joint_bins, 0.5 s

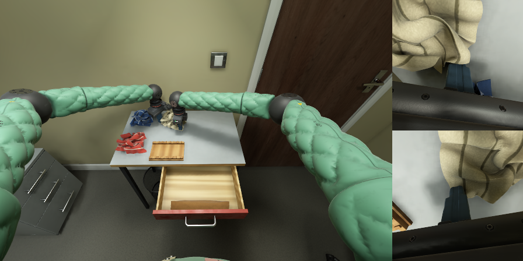R joints 74 13 -97 74 77 -76 -15, 838 96 814, 0 -1 -100, 98 -18 0, 0. L joints 79 35 -103 76 85 -69 -82, 903 232 815, 0 0 -100, -82 58 0, 0. Torso joints 758. Base. Head 0 46. Camera 148 3 1517, 69 0 -73, 0 -100 0

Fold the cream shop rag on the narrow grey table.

128 130 128 131 128 128 128 8 127 130 128 133 126 129 141 0 128 128 128 128 128 128
